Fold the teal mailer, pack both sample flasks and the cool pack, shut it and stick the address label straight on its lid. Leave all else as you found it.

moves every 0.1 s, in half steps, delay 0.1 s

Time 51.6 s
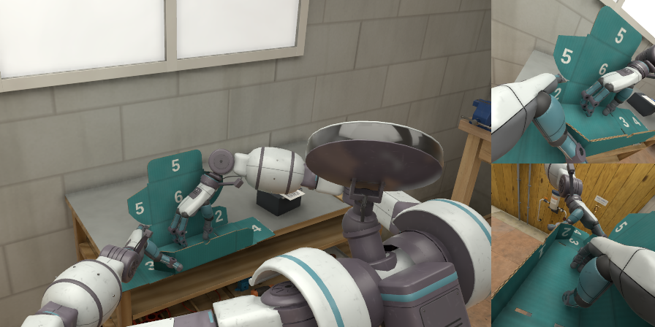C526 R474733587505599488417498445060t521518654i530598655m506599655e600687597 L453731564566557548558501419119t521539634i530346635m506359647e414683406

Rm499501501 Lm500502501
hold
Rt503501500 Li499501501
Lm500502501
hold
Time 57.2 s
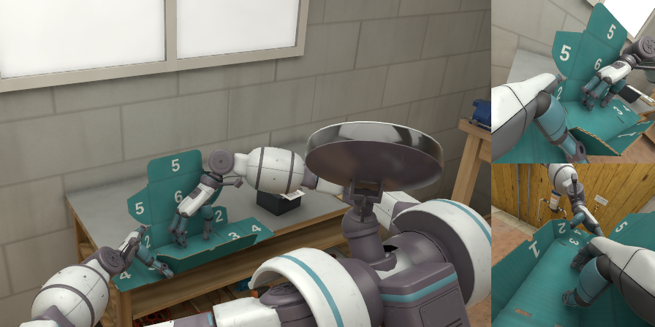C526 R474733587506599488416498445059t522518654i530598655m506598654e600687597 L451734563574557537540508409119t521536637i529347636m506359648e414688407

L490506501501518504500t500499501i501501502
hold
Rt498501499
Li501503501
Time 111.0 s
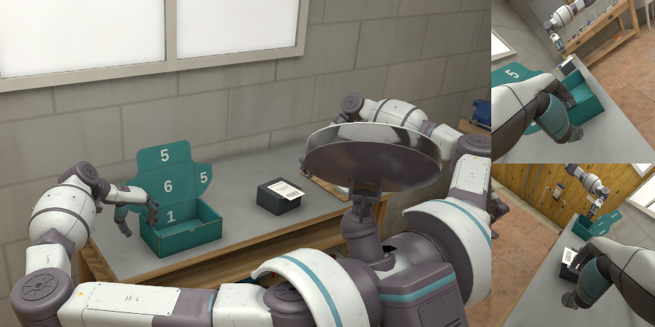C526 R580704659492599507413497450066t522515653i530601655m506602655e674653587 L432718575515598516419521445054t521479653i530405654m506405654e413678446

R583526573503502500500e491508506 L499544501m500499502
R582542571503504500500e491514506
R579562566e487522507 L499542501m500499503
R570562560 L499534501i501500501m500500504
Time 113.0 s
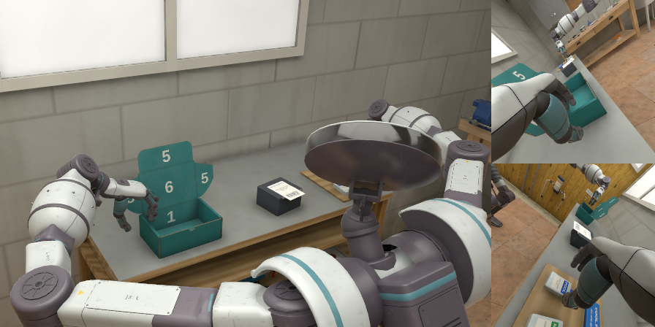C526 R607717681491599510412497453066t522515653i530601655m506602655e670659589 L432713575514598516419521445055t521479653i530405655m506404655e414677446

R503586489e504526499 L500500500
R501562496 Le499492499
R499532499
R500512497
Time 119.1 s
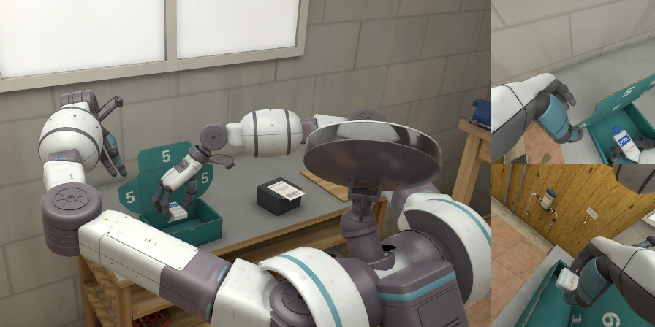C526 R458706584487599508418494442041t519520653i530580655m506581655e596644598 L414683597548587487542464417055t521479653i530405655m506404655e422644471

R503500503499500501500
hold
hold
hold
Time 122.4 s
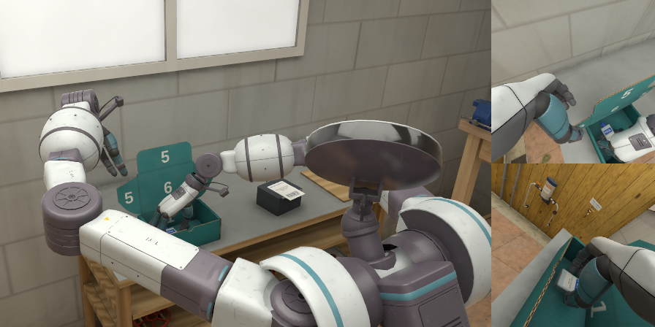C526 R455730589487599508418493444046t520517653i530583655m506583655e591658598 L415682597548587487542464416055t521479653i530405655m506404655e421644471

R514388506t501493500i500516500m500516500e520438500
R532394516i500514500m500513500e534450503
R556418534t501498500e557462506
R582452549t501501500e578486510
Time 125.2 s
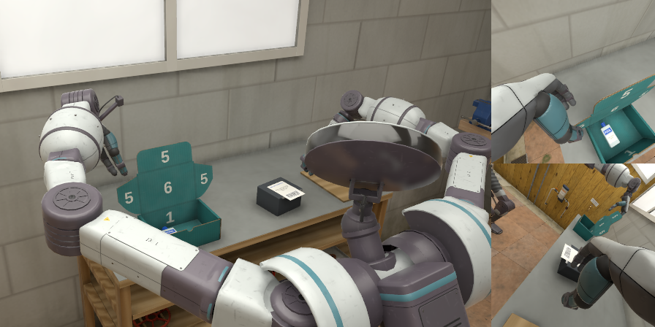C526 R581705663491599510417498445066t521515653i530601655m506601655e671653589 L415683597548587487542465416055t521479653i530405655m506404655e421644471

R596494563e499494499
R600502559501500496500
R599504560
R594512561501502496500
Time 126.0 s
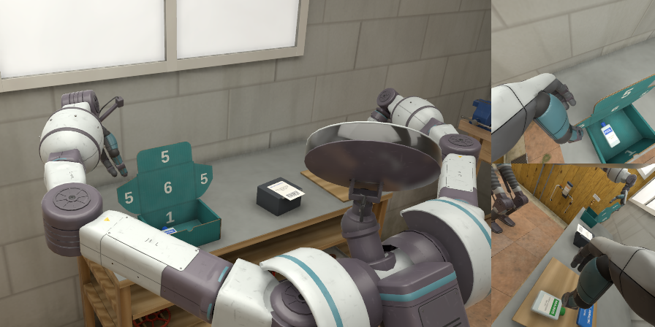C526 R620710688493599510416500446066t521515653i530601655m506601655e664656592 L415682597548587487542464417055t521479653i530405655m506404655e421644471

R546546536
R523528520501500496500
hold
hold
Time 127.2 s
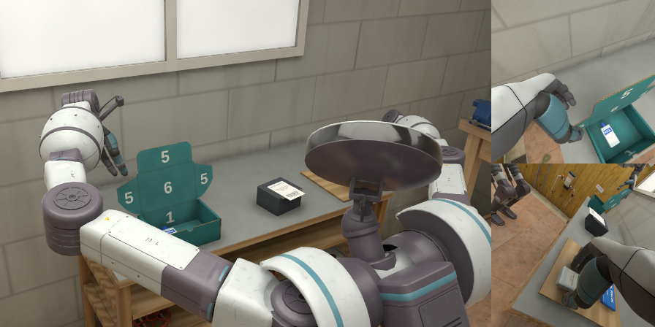C526 R628731692496599512414502449066t521515653i530600655m506601655e657666595 L415682597548587487542465416055t521479653i530405655m506404655e422644471

hold
hold
Ri500502500
Rt500503500i500496500m500496500
Rt500505500i500495500m500494500
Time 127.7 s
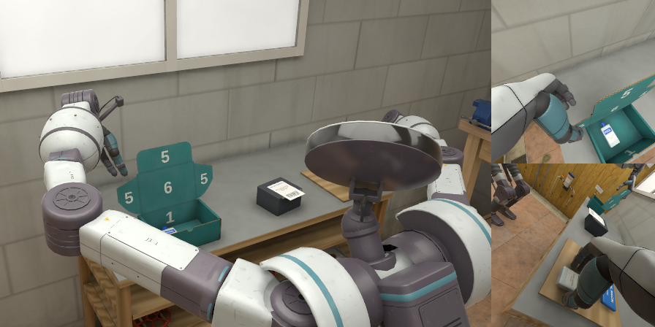C526 R628731692495599511414501449065t521515653i530600655m506601655e656666595 L415682597548587487542465416055t521479653i530405655m506404655e421644471

hold
R501506501t500504500i500495500m500494500
Rt500504500i500495500m500494500
Rt500504500i500495500m500494500
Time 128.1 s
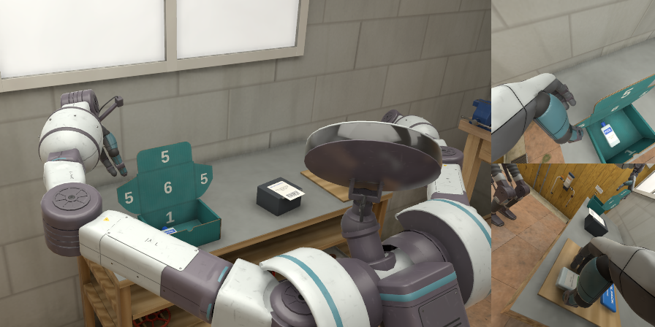C526 R628731692495599511414501449057t522519653i530598655m506595655e656667595 L415682597548587487542465416055t521479653i530405655m506404655e421644471

Rt500504500i500495500m500494500
Rt500504500i500495500m500494500
Rt500504500i500494500m500498500
Rt499499500
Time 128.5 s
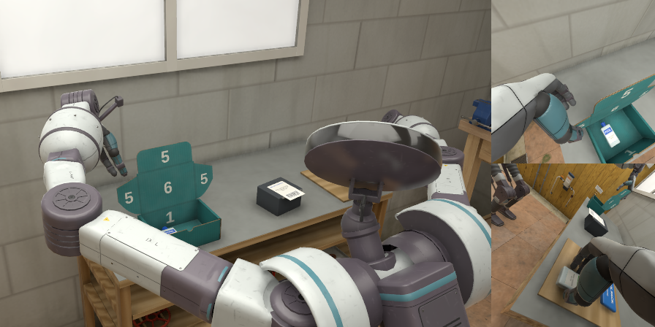C526 R628731692495599511414501449049t522523653i530596655m506588655e656666595 L415682597548587487542465416055t521479653i530405655m506404655e421644471

Ri500494500m500500499
Ri500494500
Ri500493499
Ri500493500
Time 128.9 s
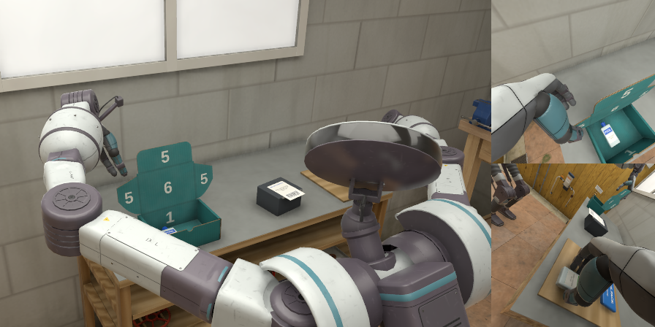C526 R628731692495599511414501449049t521522654i529593655m506588655e656666595 L415682597548587487542465416055t521479653i530405655m506404655e421644471

Ri500493500
hold
Ri501492499
Ri501491499
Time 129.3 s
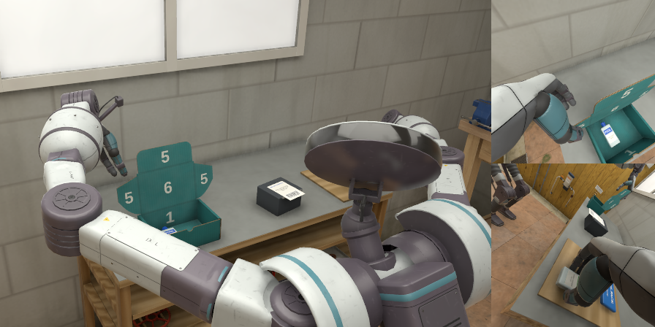C526 R628731692495599511414501449047t521521654i529589655m506588655e656666595 L415682597548587487542465416055t521479653i530405655m506404655e421644471

hold
Rt500504499i500497499
Rt501512498i500495498m500497499
Rt502518497i499491497m500495498
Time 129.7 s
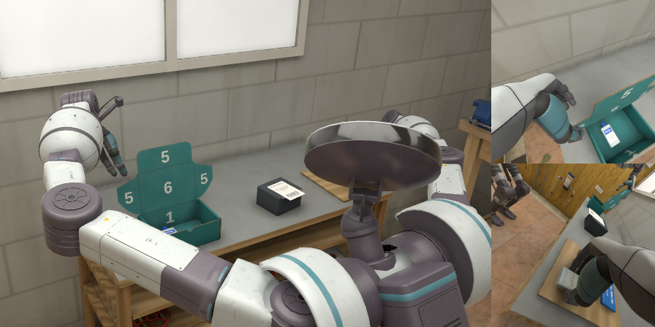C526 R628731692495599511414501449045t521521653i530584655m506588654e656666595 L415682597548587487542465416055t521479653i530405655m506404655e421644471

R503498503t502518497i500488497m500494498
R501484501
R499452501e510468496
R497412500
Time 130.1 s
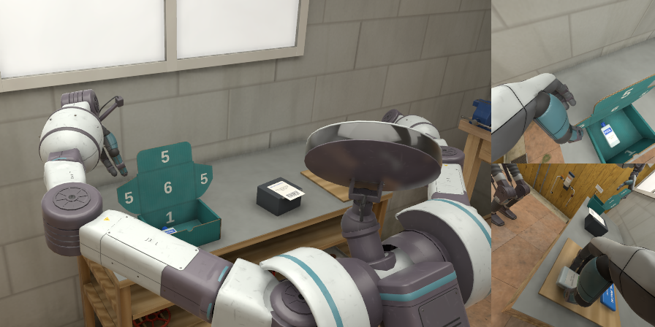C526 R628730692495599512414502449041t521524653i530585654m505587654e657666595 L415682597548587487542464416055t521479653i530405655m506404655e421644471

R489388491
R470390479
R449412463
R427440451e555472473
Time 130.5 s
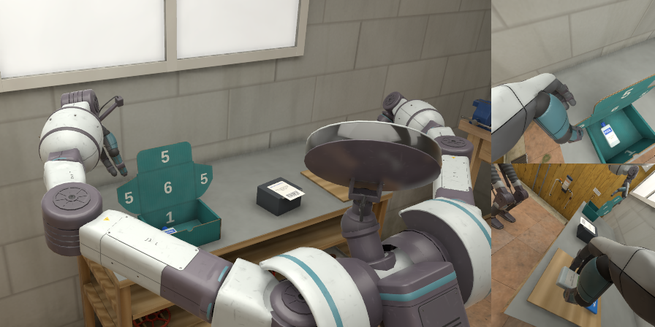C526 R625711690496599512414502449041t521524653i530585654m505587654e661657593 L415682597548587487542464416055t521479653i530405655m506404655e421644471

R411468441500498500500e550482476
R403488436500498500500e540492480
R400500433500498500500e531500483
R400500436e521496490
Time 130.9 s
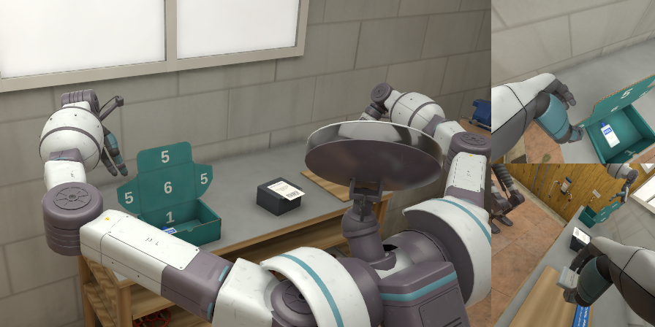C526 R609703679497599513414504448041t521524653i530585654m505587654e671653589 L415682597548587487542464416055t521479653i530405655m506404655e421644471

R400500436
R401502434500498500500
R399498434
R400500433e489498506
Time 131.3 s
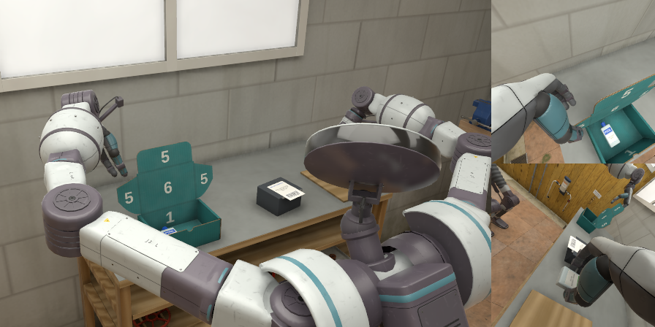C526 R589703666498599513415505448041t521524653i530585654m505587654e674652587 L415682597548587487542464416055t521479653i530405655m506404655e421644471

R399500434e487490507
R399500434501498501500e477488508
R401506434e474494511
R400500436e470492515
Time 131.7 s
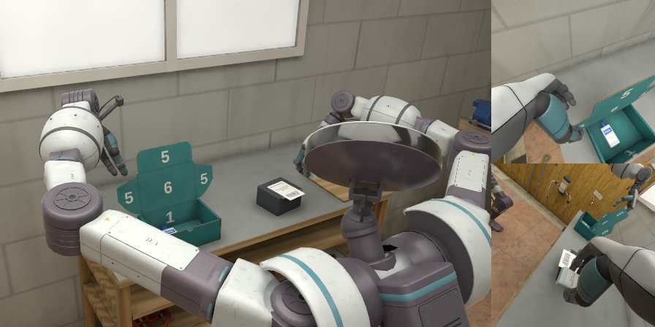C526 R569703653498599514415506447041t522524653i530585654m505587654e671651589 L415683597548587487542464417055t521479653i530405655m506404655e421644471

R401502434e465494515
R401500434500498500500e460494517
R401500434e455492517
R400500436e448488518
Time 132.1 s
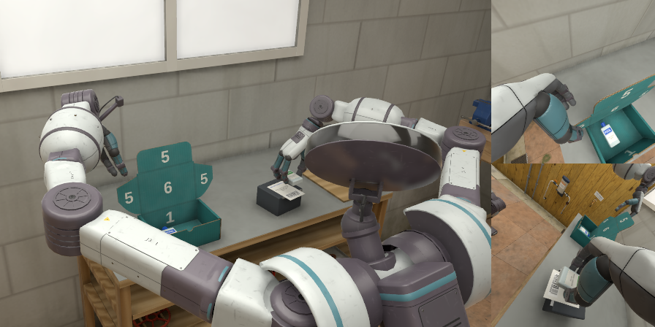C526 R549703640498599515416506447041t522524653i530585654m505587654e664649592 L415682597548587487542464416055t521479653i530405655m506404655e421644471

R401502434e445488518
R401500434501498501500e439488518
R401500437e433490518
R400502436500498500500e429490517
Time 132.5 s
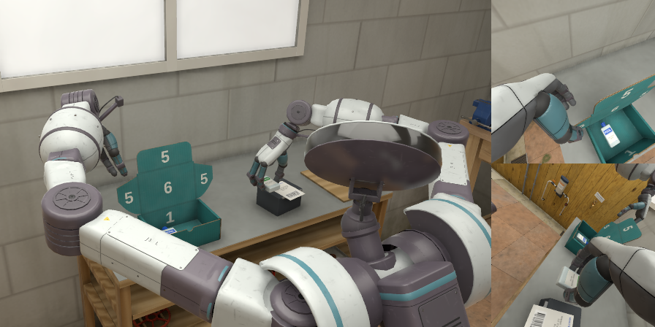C526 R529703627498599515416507446041t521524653i530585654m505587654e652646595 L415682597548587487542464416055t521479653i530405655m506404655e421644471

R400502439e425490515
R399502440e419484512
R397504441501500501500
R397506441
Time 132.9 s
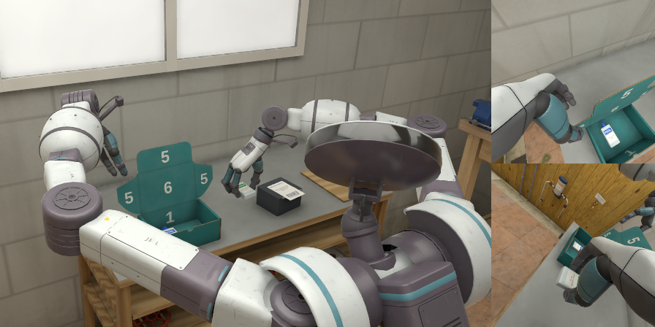C526 R508703614499599515417507445041t521524653i530585654m505587654e636644599 L415682597548587487542464416055t521479653i530405655m506404655e421644471

R396504443e412494505
R397506444e405488501
R397504444e404486497
R399508443e404494494
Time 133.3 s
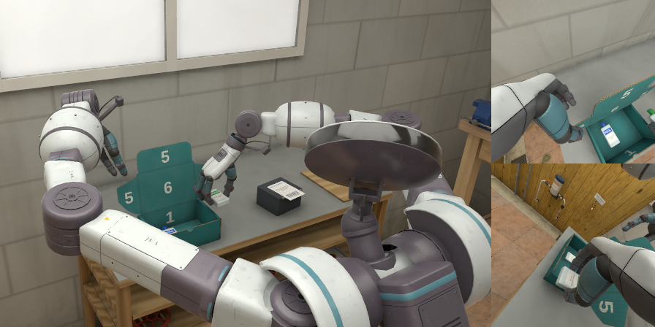C526 R487704603499599516416508446041t521524653i530585654m505587654e618642600 L415682597548587487542465416055t521479653i530405655m506404655e422643471

R420504456e425494492
R458502474e459498496
R492498494
hold
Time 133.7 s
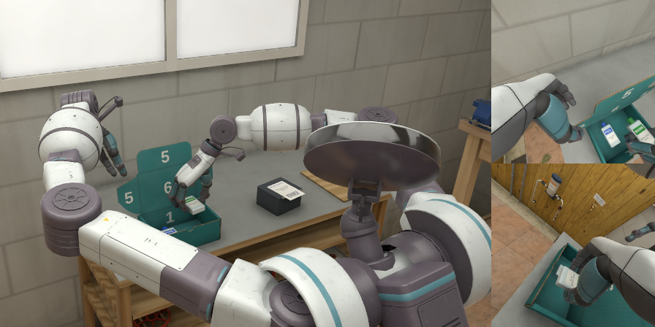C526 R471706594499599516417508445041t521524653i530585654m505587654e602640598 L414683597548587487542464416055t521479653i530405655m506404655e421644471

hold
hold
hold
R483524514
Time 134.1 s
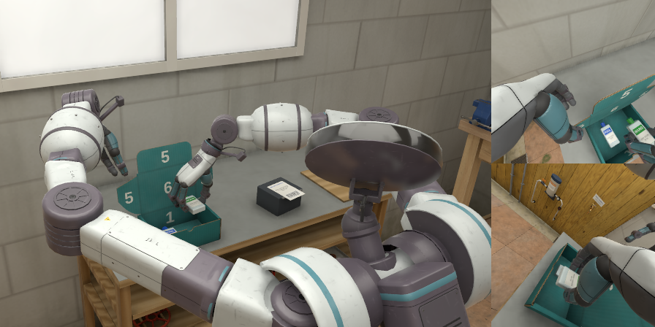C526 R471705594498599516416507446041t521524653i530585654m505587654e603641598 L415682597548587487542464416055t521479653i530405655m506404655e421644471

R469548528
R472572525e466538500
R484578513499502501500e484534501
R497580503
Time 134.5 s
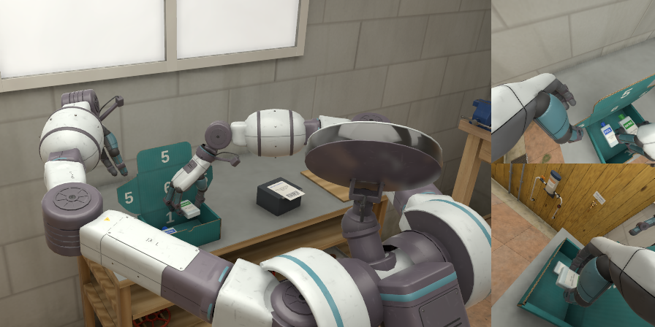C526 R467713598499599516417507445041t522524653i530585654m505587654e598646598 L415682597548587487542464417055t521479653i530405655m506404655e421644471

R504582499
R501564499500500500500
R500552500e493524501
R499528499
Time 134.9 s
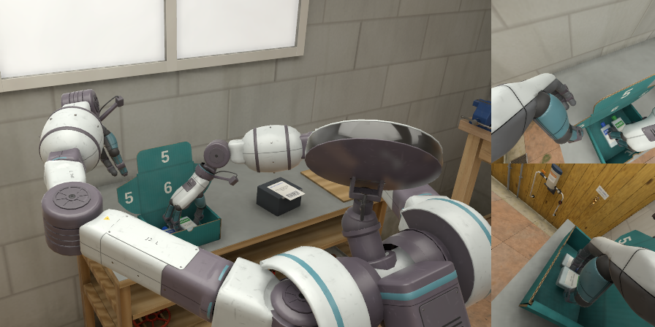C526 R467729598498599515416507446041t521524653i530584654m505587654e597654599 L415682597548587487542465416055t521479653i530405655m506404655e422643471

Rt500517497i499489498m501497500
hold
hold
hold
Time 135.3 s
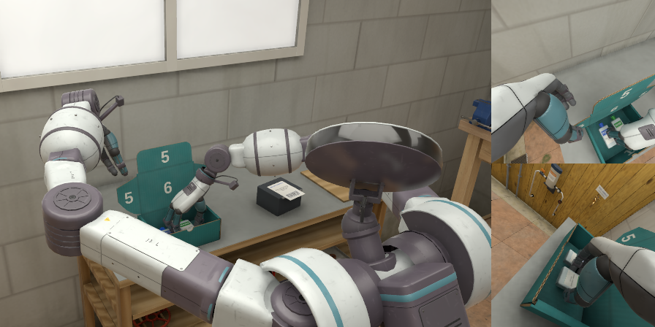C526 R467731599497599515416506446041t522523653i530584655m506585653e597655599 L415682597548587487542465416055t521479653i530405655m506404655e421644471

Rt499509499i500495499m500499500
R500510500t500501500i501500500m500501500
R500508500t500499500i500501500
Rm500502500
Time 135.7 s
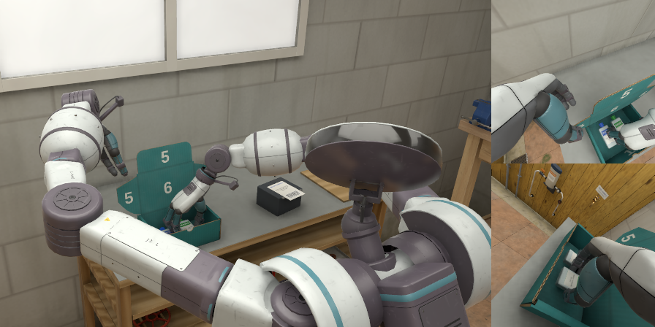C526 R467731599497599515416505446042t522522653i530584655m505585653e598655599 L415682597548587487542465416055t521479653i530405655m506404655e421644471

R499506499i500502500
R499496499t500500499m500503501
R499458499t500497499i500507500m500508501
R503412500t500493500i500514500m500514502e506452497
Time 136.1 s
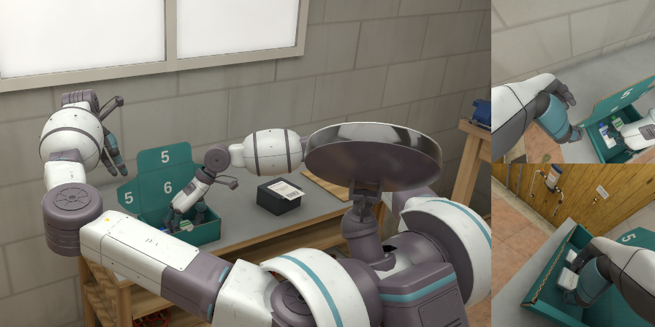C526 R467731599498599515416506446045t522520653i530585655m505586653e597655599 L415682597548587487542464416055t521479653i530405655m506404655e421644471

R516384507t499491500i500515500m500514501e517436497
R532390516t499490501i500514500m500513501e535444499
R561420530t500491500i500511500m500510500e555464505
R583448547t500495500e579482506
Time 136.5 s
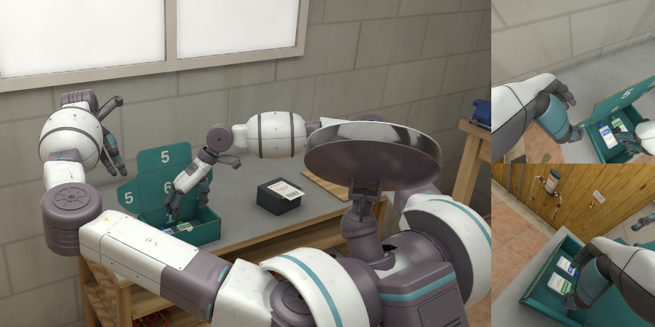C526 R469712600498599515416507446069t521512653i530601655m505601654e601645599 L415682597548587487542465416055t521479653i530405655m506404655e421644471

R600478556e590498506
R604490557t500501500e596506503
R604498557e589512502
R600498561499502499500e583512499
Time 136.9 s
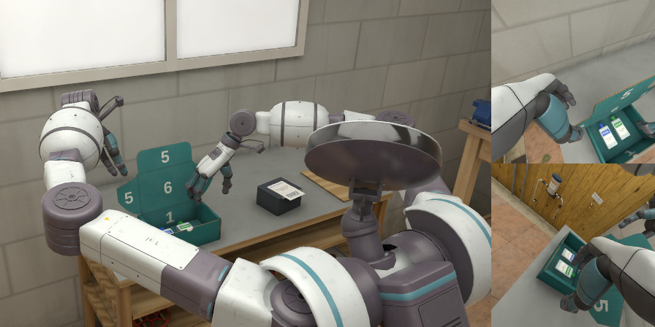C526 R488705610498599515416506446080t521507653i530608655m505607654e618644600 L415682597548587487542464416055t521479653i530405655m506404655e421644471

R596498568499514499500e582508495
R591500575500526500500e581500491
R586498581499534501500e582498486
R583500584499538501500e574502486
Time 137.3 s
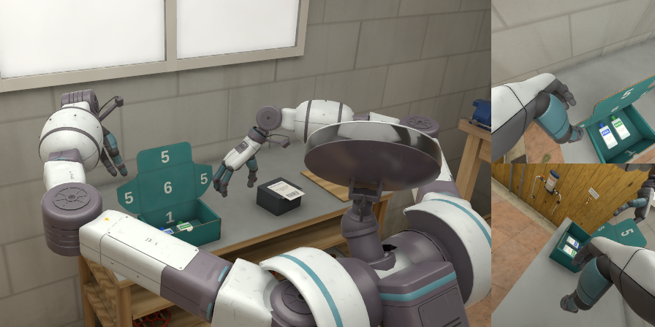C526 R508705623499599515412506454080t521508653i530608655m505608654e636645599 L415682597548587487542464416055t521479653i530405655m506404655e421644471

R580500587499538501500e567500485
R577500590500538503500e557498486
R577500590500538503500e555500485
R579500588500538503500e548500486
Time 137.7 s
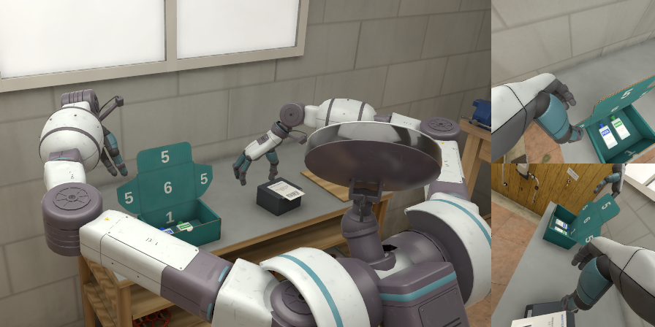C526 R524704640501599513402504478080t521508653i530608655m505608654e650645596 L415682597548587487542465416055t521479653i530405655m506404655e421644471

R579500588499538501500
R579500588499538501500
R579502588500538503500e535502487
R579500588501538501500e528494489
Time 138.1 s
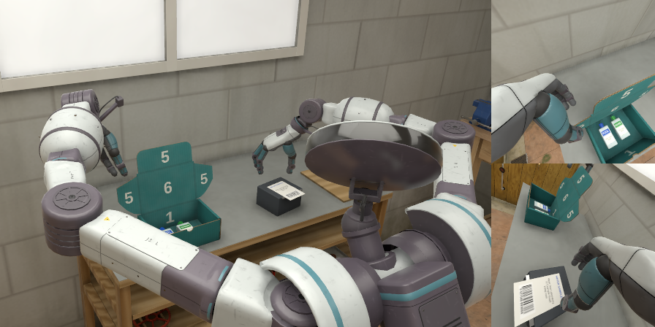C526 R540704658503599511400502505080t521508653i530608655m505608654e659646593 L415682597548587487542465416055t521479653i530405655m506404655e421644471

R579500588501538501500
R576498588500538503500
R577500590500538503500e514500494
R577500590499538501500e507496496
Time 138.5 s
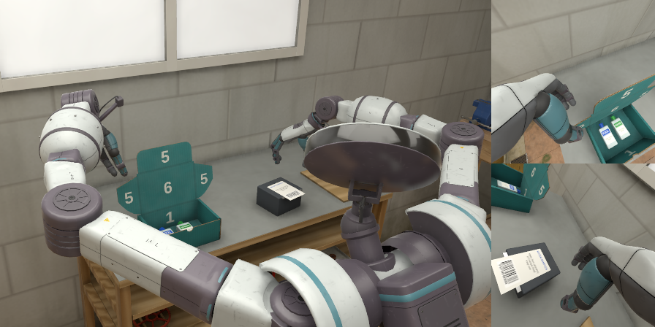C526 R556705676504599510405500531080t521508653i530608655m505608654e664647591 L415682597548587487542465416055t521479653i530405655m506404655e421644471

R576498588500538500500e500498500
R577504587500538500500e497498500
R579504588501538501500
R579508585501538501500
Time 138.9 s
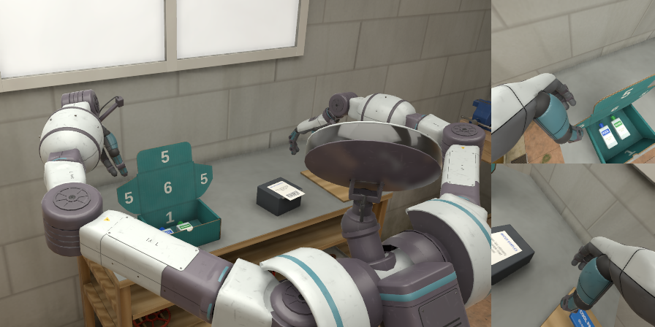C526 R572705694505600507417500555080t522508653i530608655m505608654e664646591 L415682597548587487542464416055t521479653i530405655m506404655e421644471

R580524581500540503500
R580538575501540501500e487508507
R579554568501538501500e489510506
R570560557501534501500
